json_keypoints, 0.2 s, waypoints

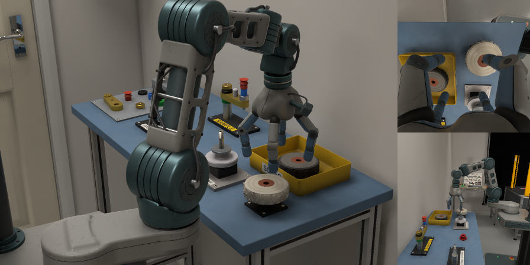R 549 143 107, 1 0 -100, -79 62 -1, 115, tips 0 -67 158, 67 0 157, 0 67 157, -67 0 157. Base. Camera -142 -1010 746, 37 84 -40, 91 -41 -3
{"arm": {"points": [548.0, 142.2, 227.1, 602.4, 101.2, 107.6, 496.3, 184.0, 106.7], "thumb": [0.0, -66.7, 157.8], "index": [66.6, 0.0, 157.4], "middle": [0.0, 66.9, 157.5], "ring": [-67.0, 0.0, 157.4]}, "base": [0.0, 0.0, 0.000]}

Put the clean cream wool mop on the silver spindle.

{"arm": {"points": [512.7, 117.1, 223.4, 565.9, 75.6, 103.4, 460.1, 159.3, 103.4], "index": [67.5, 0.0, 157.3], "middle": [0.0, 67.9, 157.4], "ring": [-67.1, 0.0, 157.4]}, "base": [0.1, 0.0, 0.000]}
